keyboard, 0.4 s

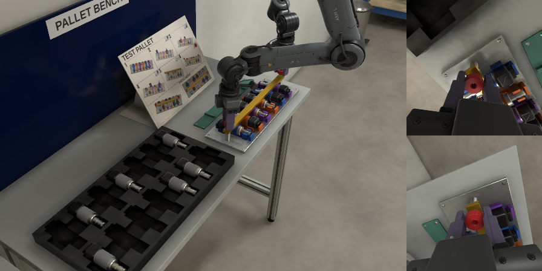R 321 861 1505, 0 100 1, 72 1 -70, 31. L 84 861 1144, 0 100 0, -21 0 98, 31. Base. Camera 948, 0 63 78, 100 0 0

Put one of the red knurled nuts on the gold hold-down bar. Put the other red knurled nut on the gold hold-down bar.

R> d1 f3 s1 e37 x31 L> f3 e35 x31
